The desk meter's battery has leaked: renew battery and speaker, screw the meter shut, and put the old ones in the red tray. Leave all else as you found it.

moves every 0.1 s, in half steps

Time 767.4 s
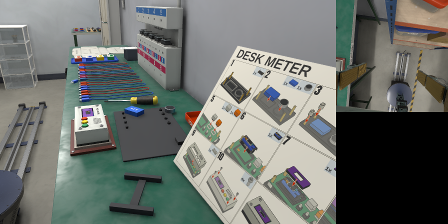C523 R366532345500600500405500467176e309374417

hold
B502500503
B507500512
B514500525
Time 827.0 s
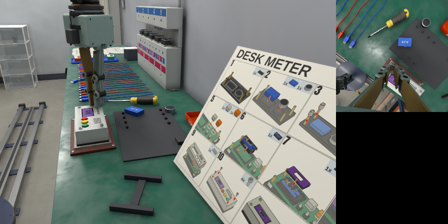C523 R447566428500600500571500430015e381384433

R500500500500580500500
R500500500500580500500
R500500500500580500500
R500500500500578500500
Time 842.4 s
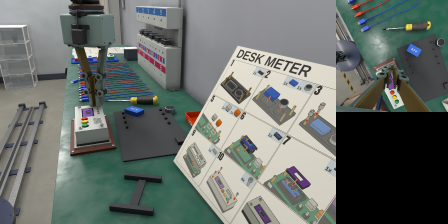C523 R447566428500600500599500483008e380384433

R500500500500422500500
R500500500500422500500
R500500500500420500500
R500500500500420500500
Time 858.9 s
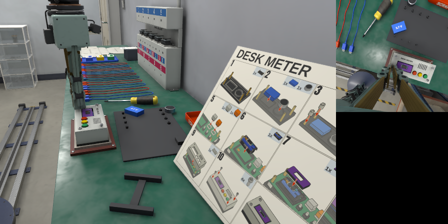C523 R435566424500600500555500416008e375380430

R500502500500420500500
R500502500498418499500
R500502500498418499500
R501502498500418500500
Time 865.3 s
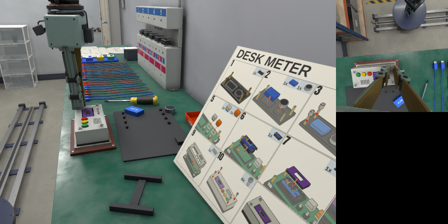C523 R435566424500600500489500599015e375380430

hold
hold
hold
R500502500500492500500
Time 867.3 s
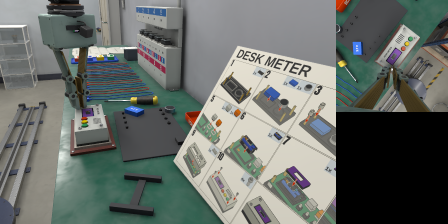C523 R435566423500600500438500422007e375380430

R498502499500418500500
R498502499500418500500
R500502500500418500500
R500502500498418499500
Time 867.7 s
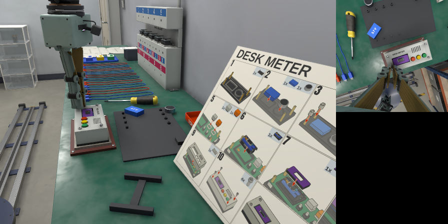C523 R435566423500600500495500400007e375380430

R500502500498420499500
R500502500500420500500
R500502500500420500500
R500502500500420500500
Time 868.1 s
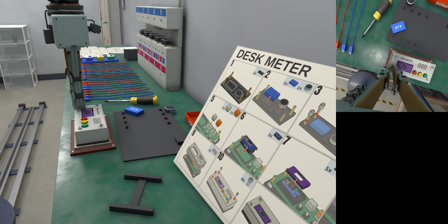C523 R435566424500600500553500415007e375380430

R500502500500418500500
R500502500500418500500
R500502500500420500500
R500502500500420500500
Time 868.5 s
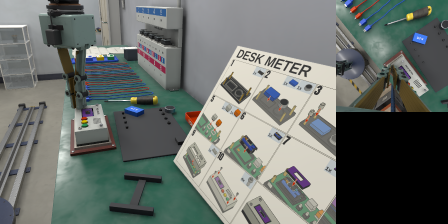C523 R435566424500600501593500462007e375380430

R500500500498420499500
R500500500498420499500
R500502500500420500500
R500502500500420500500
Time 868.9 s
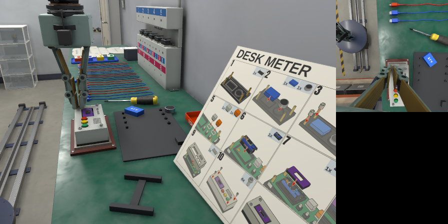C523 R435566424500600500597500523007e375380430

R500502500500420500500
R500502500500420500500
R500500500500420500500
R500502500500420500500
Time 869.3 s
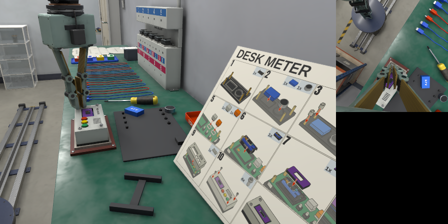C523 R435566424500600500566500575007e375380430

R500502500500420500500
R500502500500432500500
R500502500500464500500
hold
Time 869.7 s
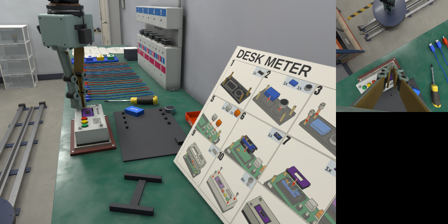C523 R435566424500600500531500595007e375380430

hold
R500502500500502500507
hold
hold
hold
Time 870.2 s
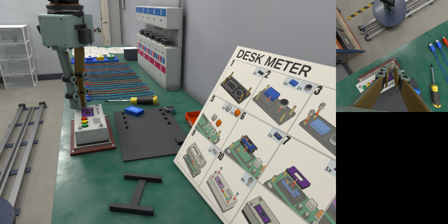C523 R435566424500600500532500595014e375380430

R500500500500504500500
R500500500500528500500
R500500500500560500500
R500500500500578500500
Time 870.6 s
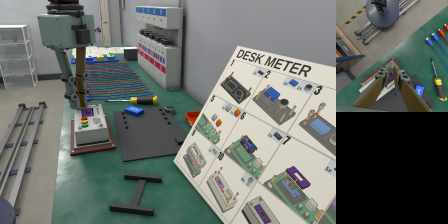C523 R435566424500600500546500589014e375380430

R500500500500580500500
R500500500500580500500
R500500500500580500500
R500500500500580500500
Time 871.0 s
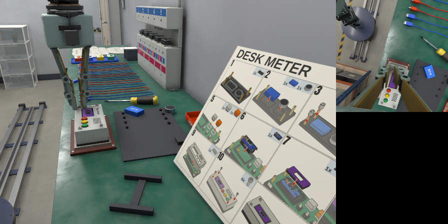C523 R435566423500600500592500539014e375380430

R500500500500580500500
R500500500500578500500
R500500500500578500500
R500500500500580500500
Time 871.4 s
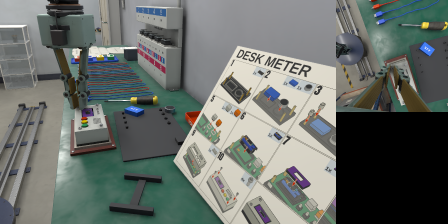C523 R435566423500600500598500479014e375380430

R502500501500580500500
R502500501500580500500
R500500500500580500500
R498500499500580500500
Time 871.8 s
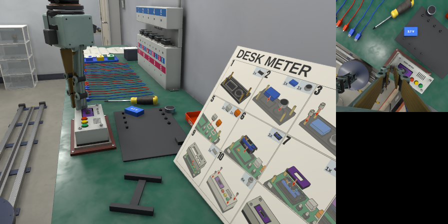C523 R435566424500600500568500426014e375380430

R500500500500578500500
R500500500500578500500
R500500500500580500500
R500500500502580501500
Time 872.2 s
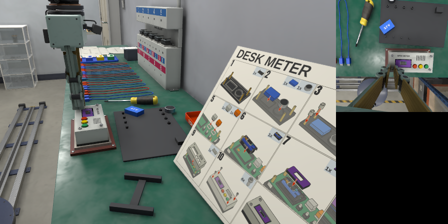C523 R435566423500600500513500401014e375380431

R500500500502580501500
R500500500500580500500
R500500500500578500500
R500500500500578500500
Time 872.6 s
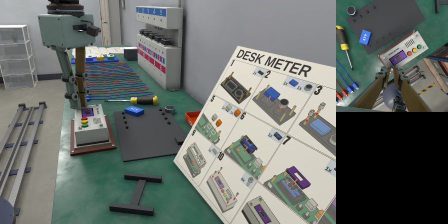C523 R435566424500600500453500411014e375380430

R500500500500580500500
R499500502500580500500
R500500500500580500500
R500500500500580500500
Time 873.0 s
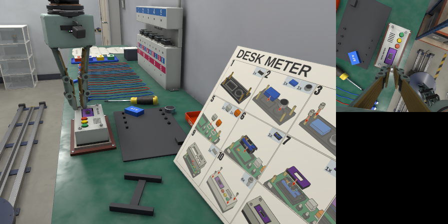C523 R435566424500600500411500455014e375380430

R500500500500580500500
R500500500500578500500
R500500500500578500500
R500500500500580500500
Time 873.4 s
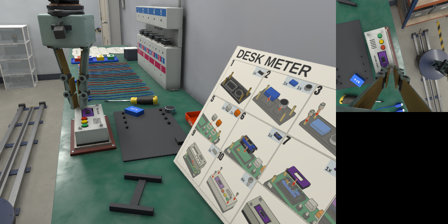C523 R435566423500600500401500514014e375380430

R500500500500580500500
R500500500500580500500
R500500500500580500500
R500500500500578500500
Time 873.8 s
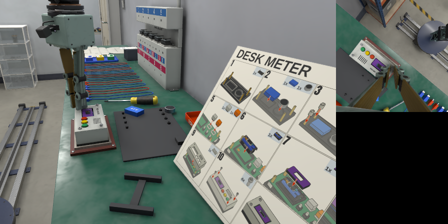C523 R435566423500600500428500569014e375380430

R500500500500578500500
R500500500500580500500
R500500500500574500500
R500500500500546500500
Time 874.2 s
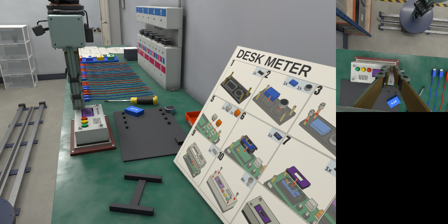C523 R435566423500600500479500598014e375380430

hold
hold
R500500500500498500493
hold
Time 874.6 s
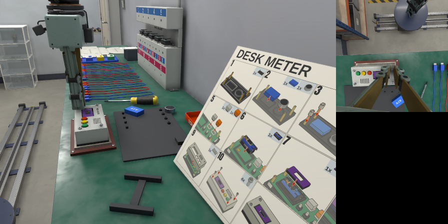C523 R435566423500600500485500599014e375380430

hold
hold
R500500500500494500500
R500500500500466500500
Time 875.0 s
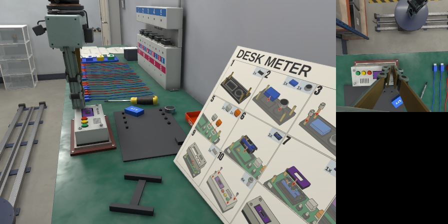C523 R435566423500600500483500599008e375380430

R500500500500436500500
R500500500500422500500
R500500500500420500500
R500500500500420500500
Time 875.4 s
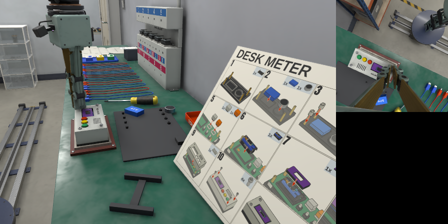C523 R435566423500600500435500576008e375380430

R500500500500420500500
R500500500500420500500
R500500500500420500500
R500500500500420500500
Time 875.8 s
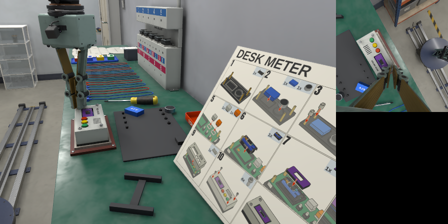C523 R435566423500600500403500524008e375380430

R500500500500422500500
R500500500500422500500
R500500500500420500500
R500500500500420500500
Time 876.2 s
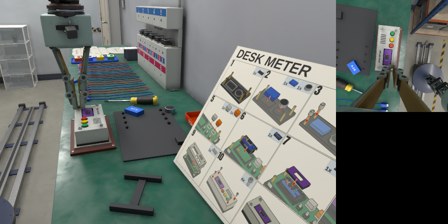C523 R435566423500600500407500464008e375380430

R500500500500420500500
R500500500500420500500
R500500500500420500500
R500500500500422500500
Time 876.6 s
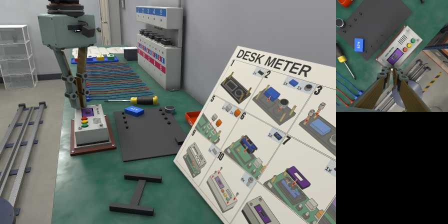C523 R435566423500600500445500416008e375380430

R500500500500422500500
R500500500500420500500
R500500500500420500500
R500500500500420500500
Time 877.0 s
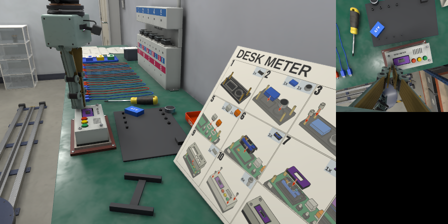C523 R435566423500600500503500400008e375380430

R500500500500420500500
R500500500500422500500
R500500500500422500500
R500500500500420500500
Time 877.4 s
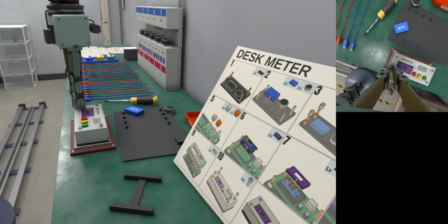C523 R435566423500600500560500420008e375380430

R500500500500420500500
R500500500500420500500
R500500500500420500500
R500500500500420500500
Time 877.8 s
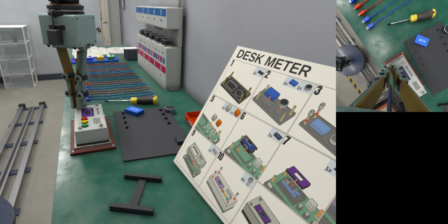C523 R435566423500600500595500469008e375380430

R500500500500422500500
R500500500500422500500
R500500500500420500500
R500500500500420500500
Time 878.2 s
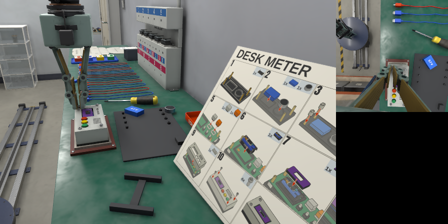C523 R435566423500600500595500530008e375380430

R500500500500420500500
R500500500500420500500
R500500500500422500500
R500500500500422500500
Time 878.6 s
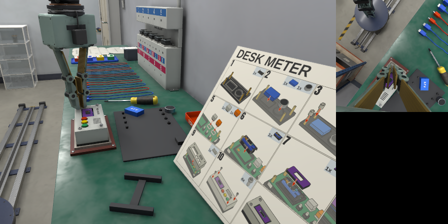C523 R435566423500600500561500579008e375380430

R500500500500430500500
R500500500500460500500
hold
hold
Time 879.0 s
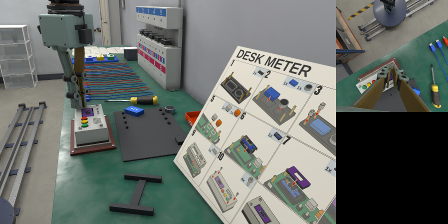C523 R435566423500600500532500595008e375380430

R500500500500502500510
hold
hold
hold
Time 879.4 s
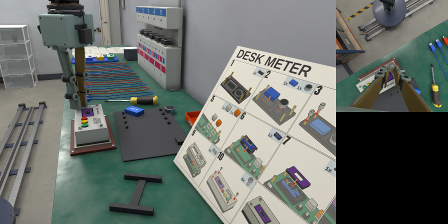C523 R435566423500600500532500595018e375380430

hold
R500494500
R500486500
R501484498500516500500
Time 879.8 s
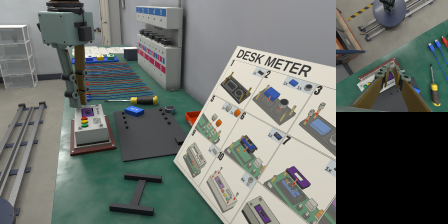C523 R435564423500600500534500594018e374379431

R500488496500538500500
R503494490500556500500
R503496486500568500500
R504498484500574500500
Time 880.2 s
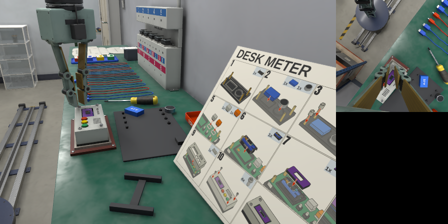C523 R435563421500600500572500570018e373378430

R505498482500576500500
R505498482500576500500
R505500482500574500500
R505500482500574500500
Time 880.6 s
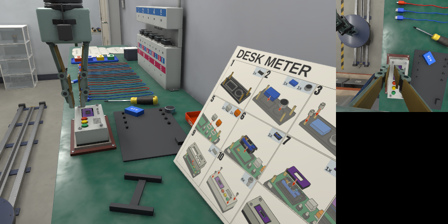C523 R436563417500600500598500519018e373379427

R505500482500576500500
R505500482498576499500
R504500484498574499500
R504500484500574500500
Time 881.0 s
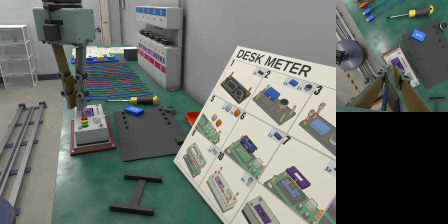C523 R437563414500600500592500462018e373379425

R505500482500576500500
R506500483500576500500
R506500483500574500500
R505500482500574500500
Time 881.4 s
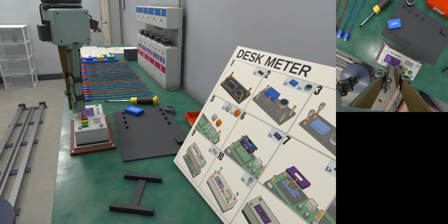C523 R439563410500600501556500417018e374380422

R503498481497576501500
R502498483497576501500
R504500484500574500500
R505502482500574500500
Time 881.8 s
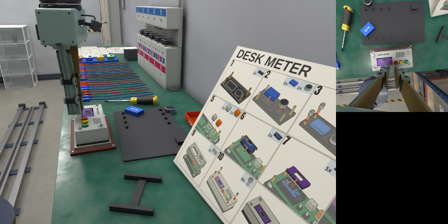C523 R439562406500600500502500400018e374380420

R506500483500576500500
R506500483498576499500
R505500482498574499500
R504500484500574500500
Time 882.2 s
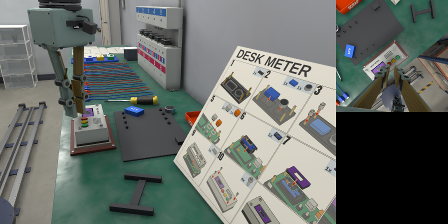C523 R440562402500600500446500416018e375381418

R504500484500576500500
R505500482500576500500
R505500482500574500500
R503500481500574500500
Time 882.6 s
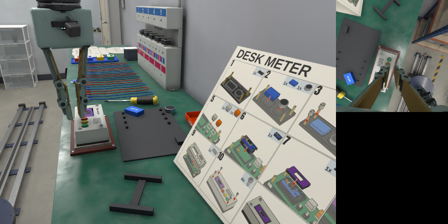C523 R441562398500600501409500459018e375382415

R504500484498576499500
R505502482498576499500
R505500482500574500500
R505500482500574500500
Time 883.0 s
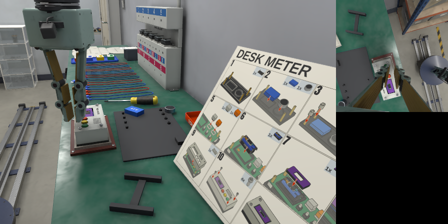C523 R442562394500600501401500516018e375383413

R504500484500576500500
R504502484500576500500
R505502482498574499500
R505502482498574499500
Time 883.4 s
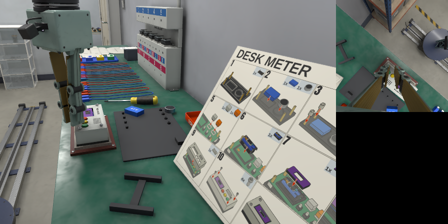C523 R443563390500600500426500567018e375383411

R506502485500574500500
R505504487500568500500
R502506492500558500500
R499510497498536499500
